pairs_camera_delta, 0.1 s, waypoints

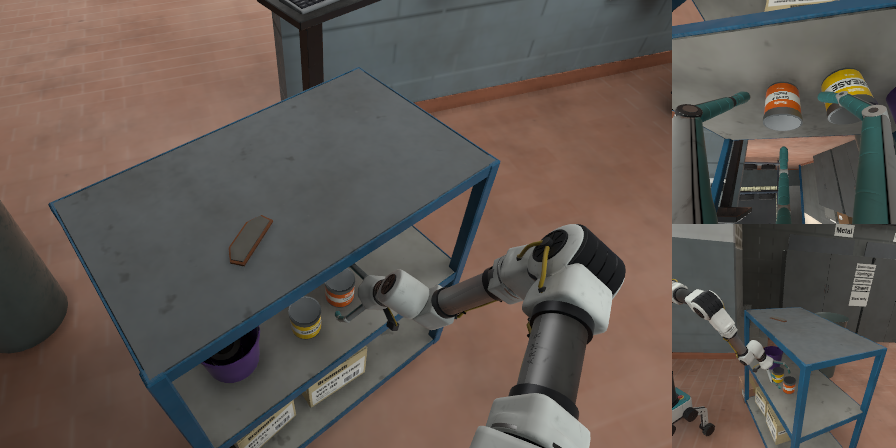R 41 176 1235, -32 13 94, -94 -12 -31, 115, tips 0 -64 200, 55 32 199, -56 32 200. Base. Camera 1774, 0 -65 -76

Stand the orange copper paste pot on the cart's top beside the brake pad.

position x=+3 y=+0 z=+2 rotation rx=-0.1 ry=+0.4 rz=+0.1 grip=-1 thumb thumb_x=+0 thumb_y=+0 thumb_z=+0 index index_x=+0 index_y=+0 index_z=+0 middle middle_x=+0 middle_y=+0 middle_z=+0 | base forward=+0 left=+0 turn_left=+0.0
